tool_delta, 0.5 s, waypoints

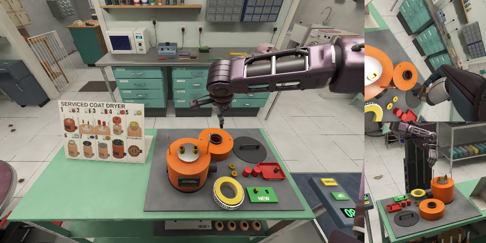R 133 328 379, 32 94 -13, 1 14 99, 2, tips 13 28 104, 13 48 106, 6 38 53, -8 36 47, -18 35 43. Base. Camera 653, 0 66 75, 100 0 0

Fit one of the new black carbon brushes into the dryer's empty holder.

R598488515505494499498t502515495i503484494m500500500r500499501l500500500 B500500500
